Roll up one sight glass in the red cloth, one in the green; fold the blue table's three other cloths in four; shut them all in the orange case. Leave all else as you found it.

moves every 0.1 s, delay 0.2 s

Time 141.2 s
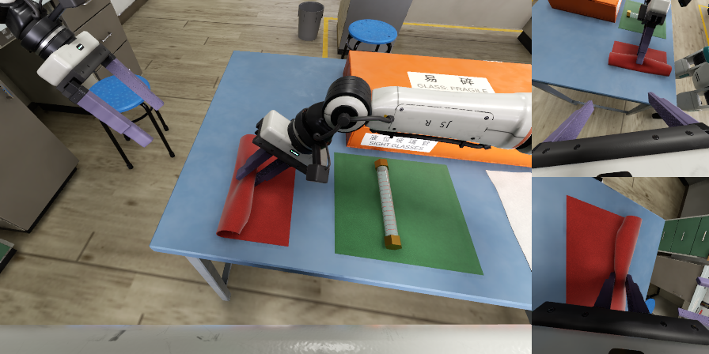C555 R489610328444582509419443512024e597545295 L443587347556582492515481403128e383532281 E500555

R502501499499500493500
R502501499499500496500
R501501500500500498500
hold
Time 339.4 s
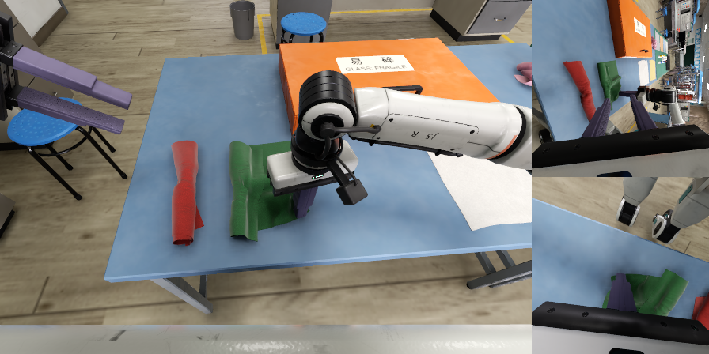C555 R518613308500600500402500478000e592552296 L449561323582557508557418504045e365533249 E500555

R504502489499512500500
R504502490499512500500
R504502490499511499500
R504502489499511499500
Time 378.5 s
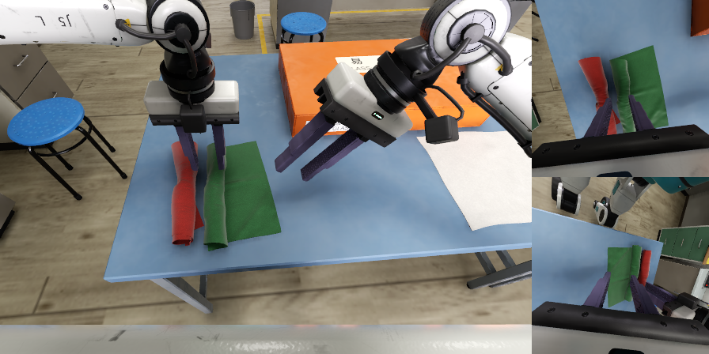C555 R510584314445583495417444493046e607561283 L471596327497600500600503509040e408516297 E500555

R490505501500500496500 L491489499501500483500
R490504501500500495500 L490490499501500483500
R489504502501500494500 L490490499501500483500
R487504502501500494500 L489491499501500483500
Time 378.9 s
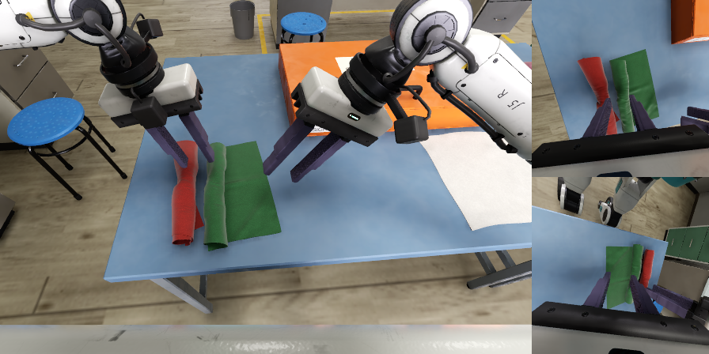C555 R506586314451587495413450492046e601560288 L467591326523597503597477508043e390520286 E500555

R487504502501500493500 L488492499501500483500
R486504501501500492500 L487492499501501483500
R485503502501500492500 L486492499501501483503
R485504502501500491500 L485492499501500483500
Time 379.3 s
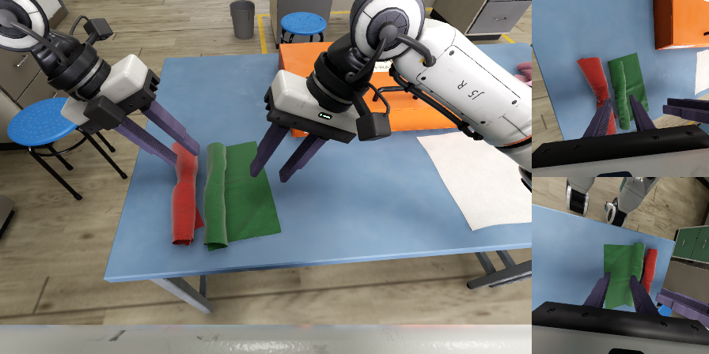C555 R500588315460592496409460492046e593557294 L462587326547588504588453508043e377526273 E500555

R485504502501500491503 L485491499501500483500
R485503501501500491500 L485491498501500483500
R486503502501500491500 L486491499502500483500
R485505502501500491500 L486491499502500484500
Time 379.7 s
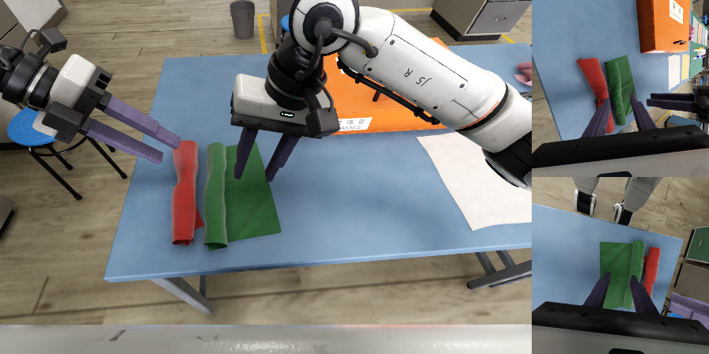C555 R494589316473596497404473491046e581553300 L456584325568573505573432506046e369532260 E500555

R484506501501500491500e473485507 L486491498501500484500
R484507501501500491500e472479507 L487491498501500484500
R484507501501500490500e469481505 L488491498501500484500
R483508501501500490500e466482503 L488491498501500484500
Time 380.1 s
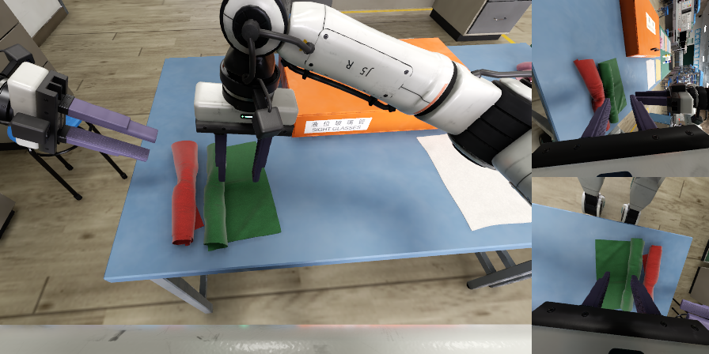C555 R486592317488599499401488491049e565545304 L449579325586551507551414505046e365535250 E500555

R483509501501500490500e464480501 L487490499502500484500
R483509501502500490500 L487490499502500484500e499501498
R484508501502500490500e462486495 L488490498501501484500e500501499
R486507501501500491500e465485494 L489491499501500486500
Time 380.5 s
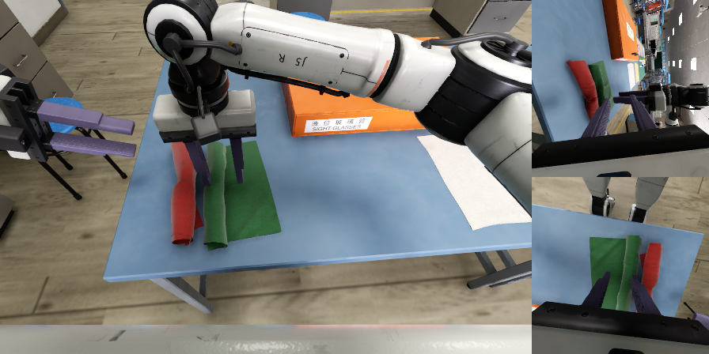C555 R479595317505600500401505491049e549537305 L443575324595529508529404503046e365537247 E500555

R488506502501500493500 L490493499501500488500
R491504501501500496500 L493494499501500492500
R494502500501500497500 L497496499501500495500
L499499499
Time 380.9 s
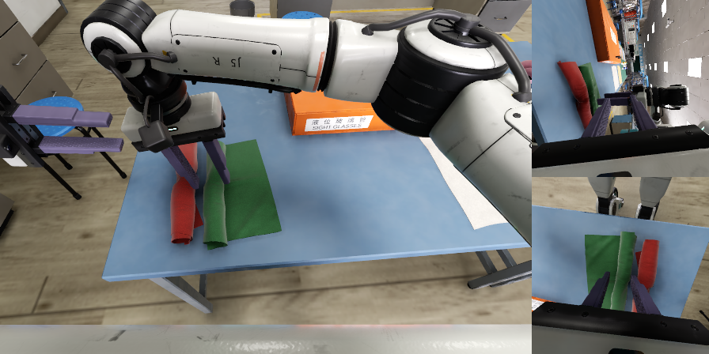C555 R474597317515599501402515491049e538532302 L439570324599512509512401501046e365538247 E500555

R499500500500500500500
R500500501
hold
R500501500500500500497
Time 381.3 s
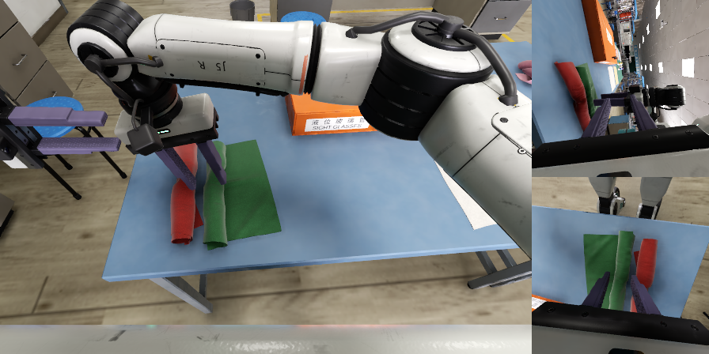C555 R473597317517598502402517491049e535532301 L438570323599509509509400501046e365538247 E500555

R500502500500500500497
R501503500
R501505500
R501508500500500501500
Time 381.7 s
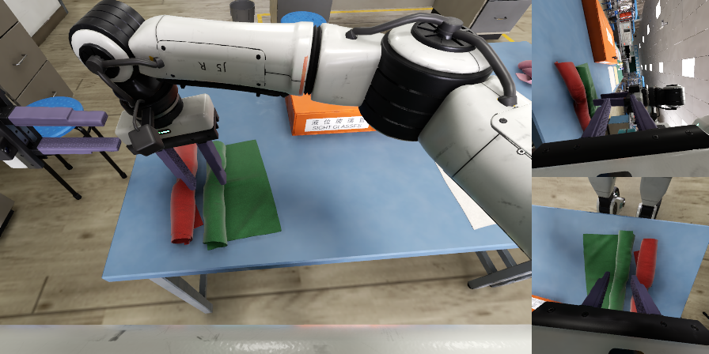C555 R473598318517599502402517491049e535533301 L438570323599509509509400501046e365538247 E500555

R501511500500500501496
R502513500500500501500
R502514500499500501500
R502514501500500501492
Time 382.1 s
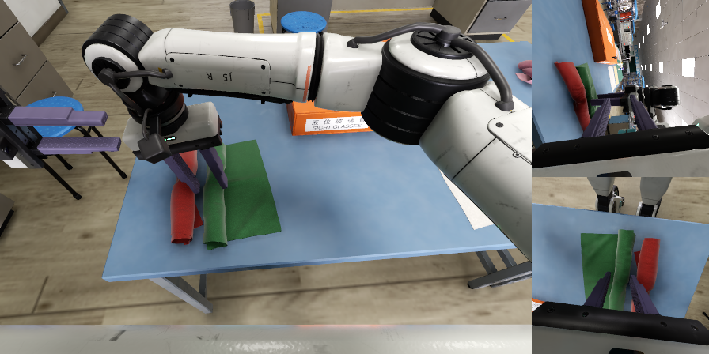C555 R473602318516599502402516491045e536535302 L438570323599509509509400501046e365538247 E500555

R502513501
R501511500500500499496
R501508500500500498500
R501506500500500497500
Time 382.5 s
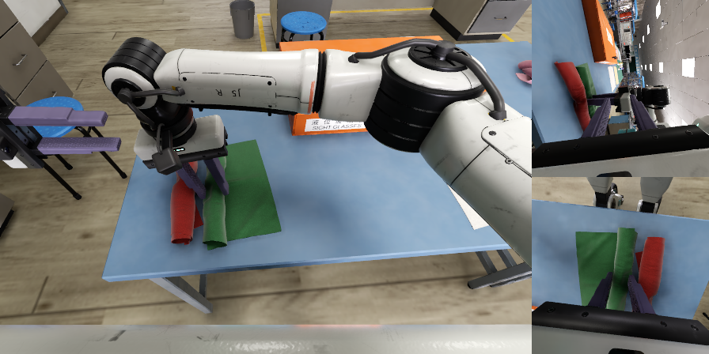C555 R474608318515599501402515491033e538538302 L438570323599509509509400501046e365538247 E500555

R501504500500500497500
R501503500500500497500
hold
hold
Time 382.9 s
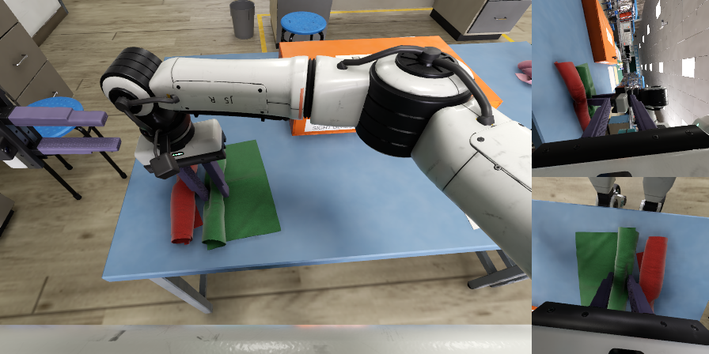C555 R475610318520598501402520491032e535538301 L438570323599509509509400501046e365538247 E500555

hold
R500501500500500500492
hold
hold
R500500500
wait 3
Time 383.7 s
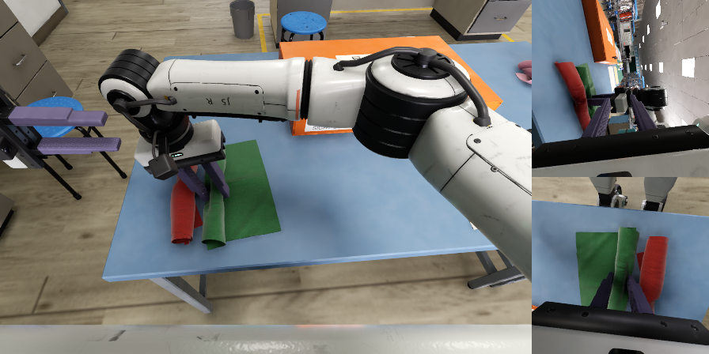C555 R475610318520598501402520491032e534538301 L438570323599509509509400501046e365538247 E500555

R500500500500500500492
hold
R500501500500500500492
hold
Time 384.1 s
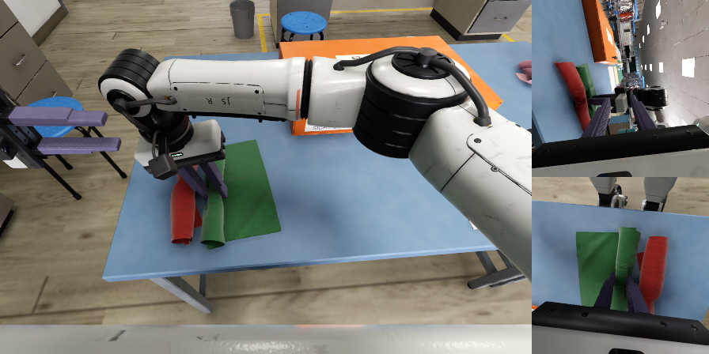C555 R475610318520598501402520491024e534538301 L438570323599509509509400501046e365538247 E500555

hold
R499500500500500501500
R499500500500500504500
R500499500499500508500
R500498500499500512500
R500498500499500515500
R499497500498500516500
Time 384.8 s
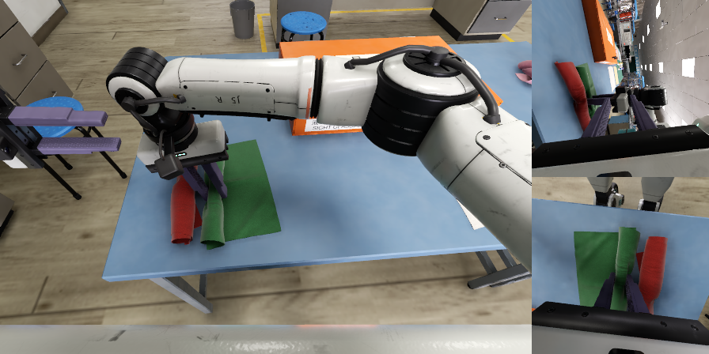C555 R475609318514599501401514491024e539539302 L438570323599509509509400501046e365538247 E500555

R499496501498501517500
R499495500498500518500
R499495500498500518500
R499496500498500517500
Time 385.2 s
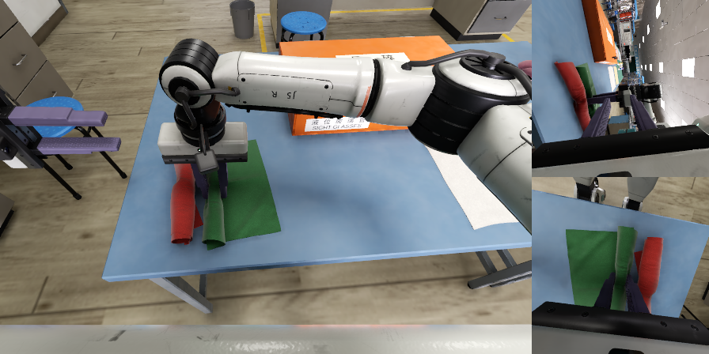C555 R474608318487599499401486492024e559544305 L438570323599509509509400501046e365538247 E500555

R499496500499500517500
R499495500499500517500
R499496500498500517500
R499496500498500518500
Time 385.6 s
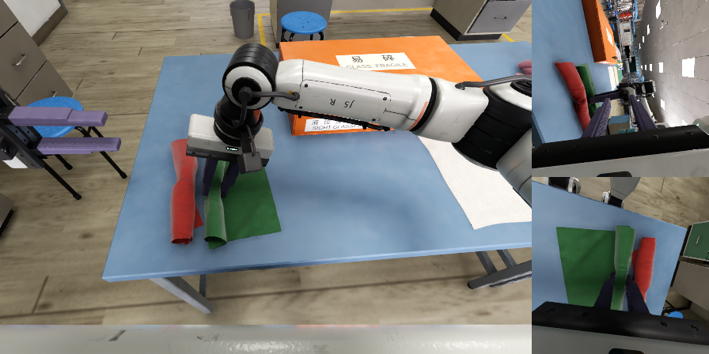C555 R474607318464593497407464492024e571549303 L438570323599509509509400501046e365538247 E500555

R500496499498500518500
R500495499499500517500
R500494500499500517500
R501494500498500518500
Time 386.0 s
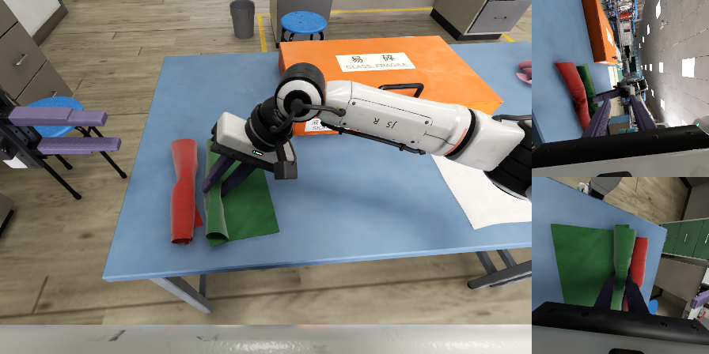C555 R473605318441580495420440494024e584558297 L438570323599509509509400501046e365538247 E500555

R501493500498500518500
R502491500499500517500
R502489500499500517500
R503488501499500518500
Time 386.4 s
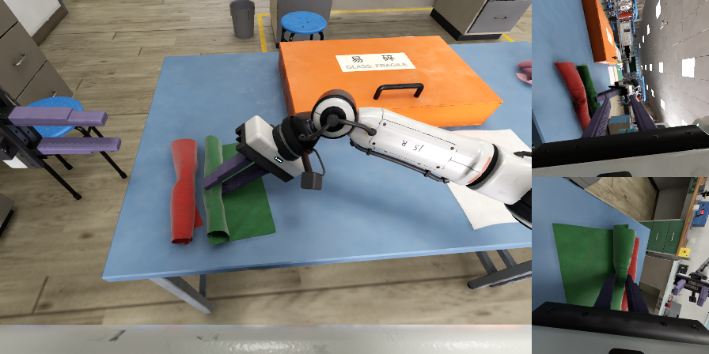C555 R474602318422562493439421495024e594567289 L438570323599509509509400501046e365538247 E500555

R504488501498500518500
R505487500498500517500
R506485500499500517500
R508482501499500517500
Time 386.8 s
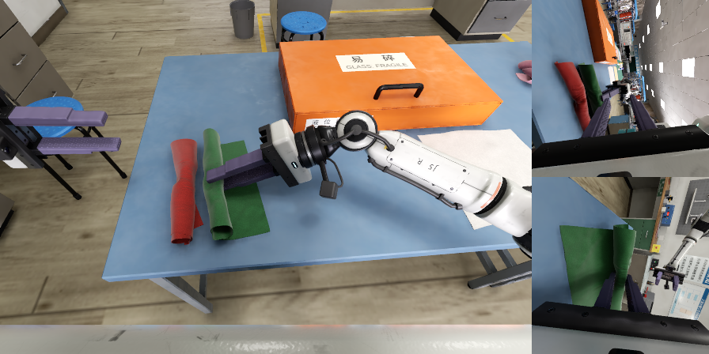C555 R475597318407536492464407497024e598578277 L438570323599509509509400501046e365538247 E500555

R509480501499500516500
R510478501499500515500
R511477500499500515500e494516483
R511476500499500514500e490519482
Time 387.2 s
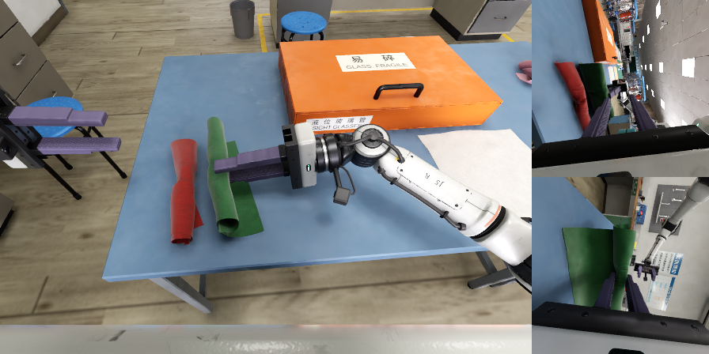C555 R479589318401512492488401499024e598586269 L438570323599509509509400501046e365538247 E500555

R511476500499500513500e487519484
R510477501499500513500e484519485
R509479501499500512500e482517487
R507482500499500510500e484513489
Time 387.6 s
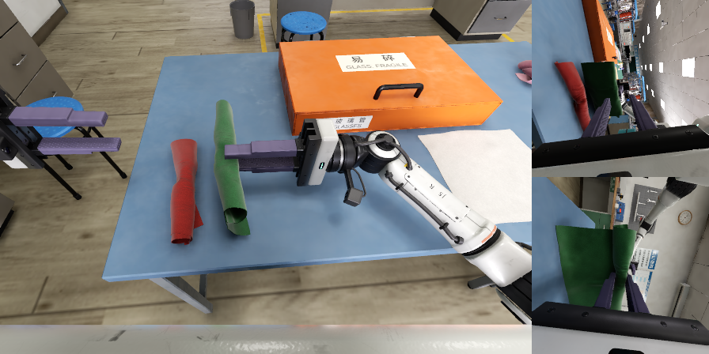C555 R484578319401492492508400501024e593594262 L438570323599509509509400501046e365538247 E500555

R505487500500500506500e489508493
R503492500500500504500e493505496
hold
hold
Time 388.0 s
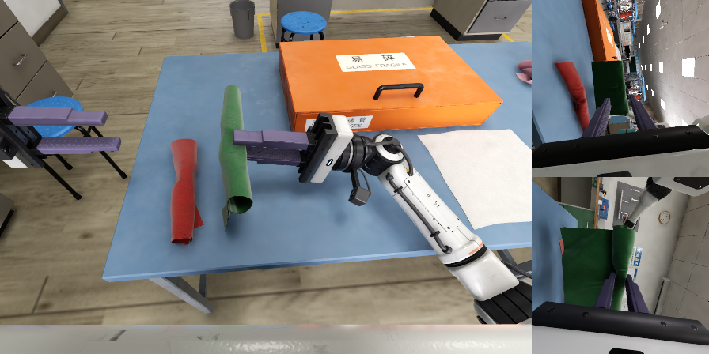C555 R487572319402480492520402501024e589597259 L438570323599509509509400501046e365538247 E500555

hold
hold
hold
hold
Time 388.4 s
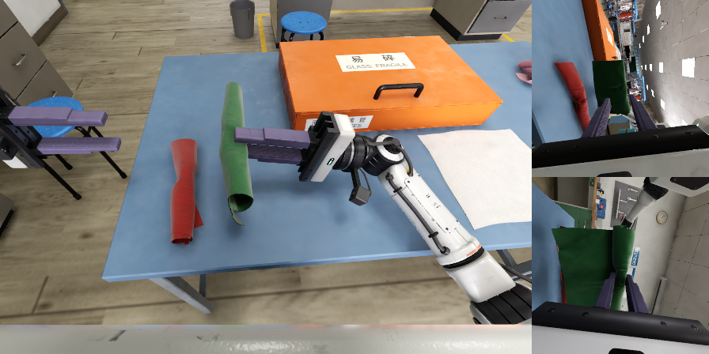C555 R487571319403478492522402502024e588598259 L438570323599509509509400501046e365538247 E500555

hold
hold
hold
hold
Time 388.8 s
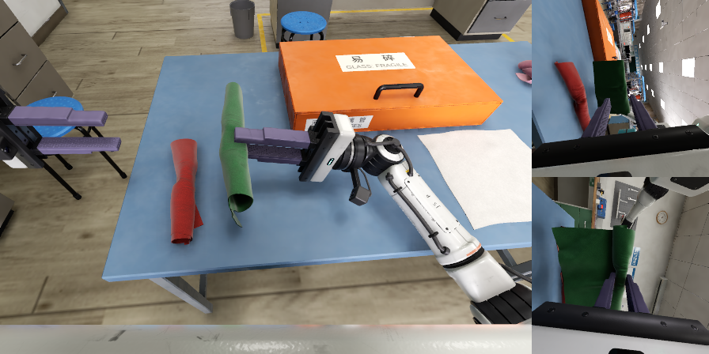C555 R487571319403478492522402502024e588598259 L438570323599509509509400501046e365538247 E500555

hold
hold
hold
hold
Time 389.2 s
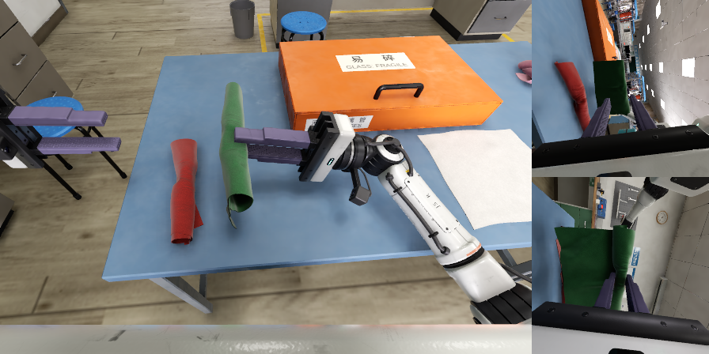C555 R487571319403478492522402502024e588598259 L438570323599509509509400501046e365538247 E500555

hold
hold
hold
hold
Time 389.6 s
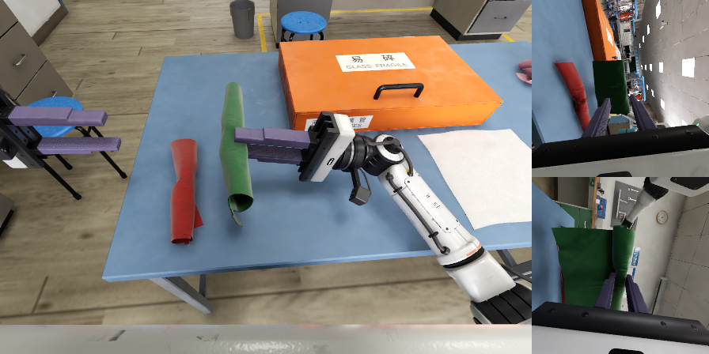C555 R487571319403478492522402502024e588598259 L438570323599509509509400501046e365538247 E500555

hold
hold
hold
hold
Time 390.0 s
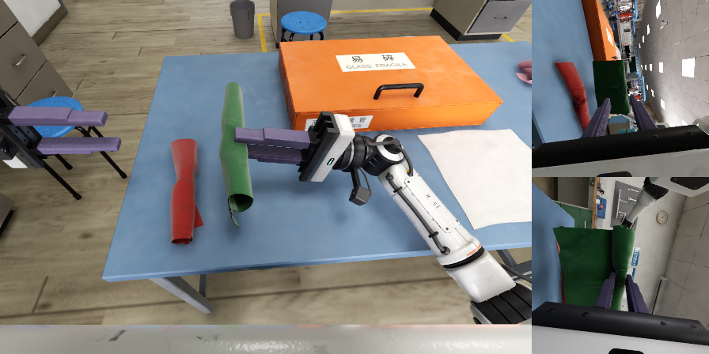C555 R487571319403478492522402502024e588598259 L438570323599509509509400501046e365538247 E500555

hold
hold
hold
hold
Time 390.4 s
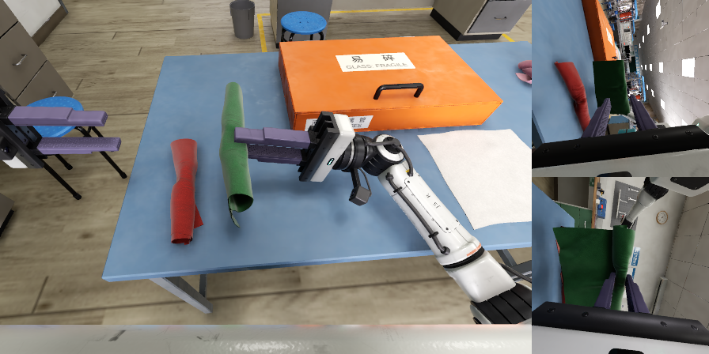C555 R487571319403478492522402502024e588598259 L438570323599509509509400501046e365538247 E500555

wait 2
L502500500
L505500500500500499500
L510501501500500498500
L514501501500500498500
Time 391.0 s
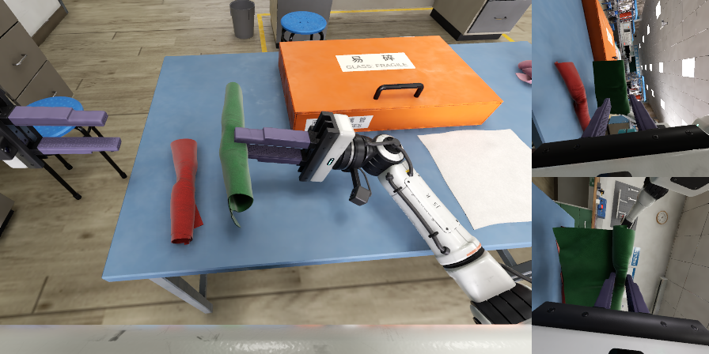C555 R487571319403478492522402502024e588598259 L439570324599509509509400501046e365538247 E500555

L518501501500501498500
L520501501500500497500
L521502502500500497500
L521501502500500497500
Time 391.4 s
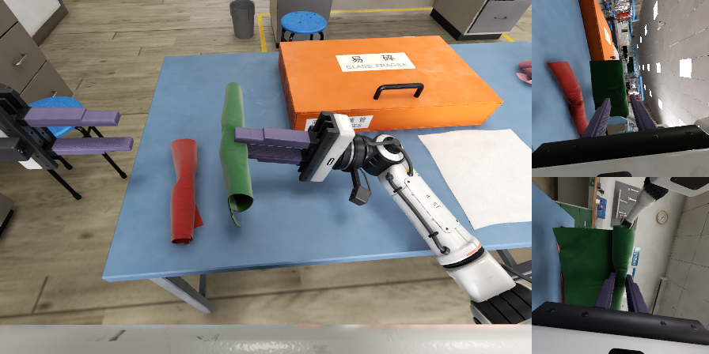C555 R487571319403478492522402502024e588598259 L444570324599507508507400501046e365539249 E500555

L521501502500500497500
L521501502500500497500
L521502502501500497500
L521502502501500497500
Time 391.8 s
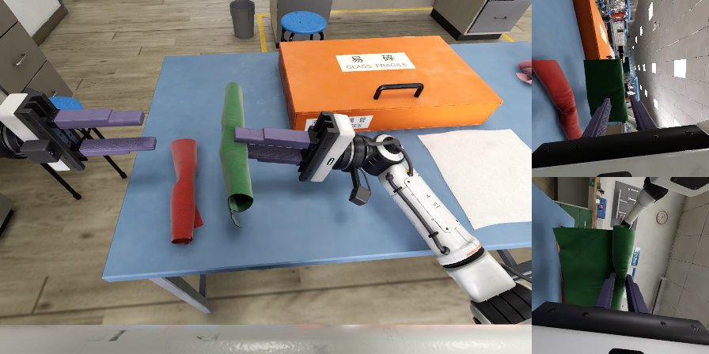C555 R487571319403478492522402502024e588598259 L454571325600502508502400501046e367542252 E500555

L521501501500500497500
L521501501500500497500
L521502502500500497500
L521501502500500497500
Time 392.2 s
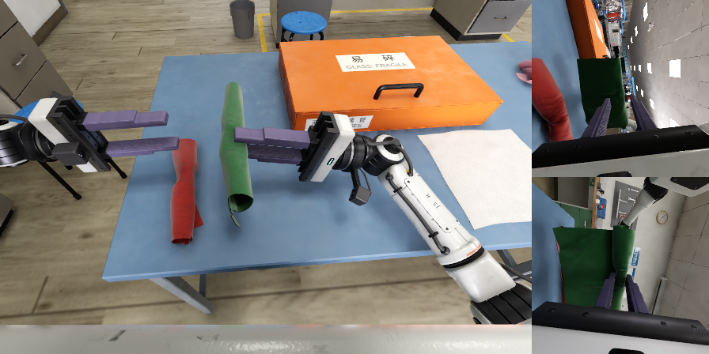C555 R487571319403478492522402502024e588598259 L463571325600497508497400500046e369545256 E500555

L520500501500500497500e505504509
L519501501e505503509
L517500502500500499500e505504508
L515500502500499499497e504504506
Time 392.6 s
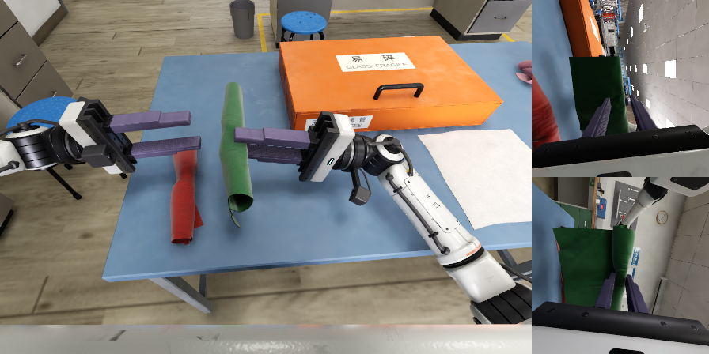C555 R487571319403478492522402502024e588598259 L472572326599492508492400500046e371548261 E500555

L514499501
L514499501
L514499501
L514499501
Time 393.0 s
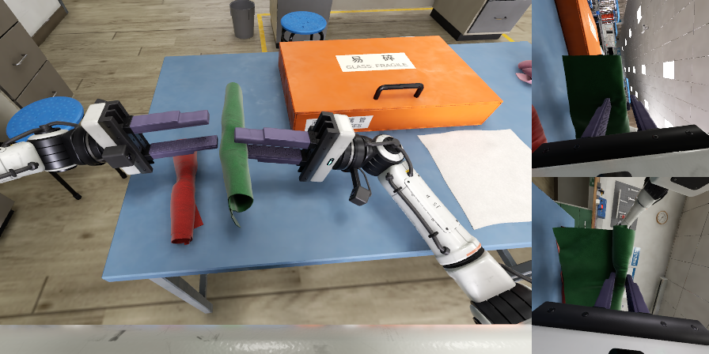C555 R487571319403478492522402502024e588598259 L479572327599491508491400500046e373549264 E500555

L514499501
L513498501
L511499501
L510499500
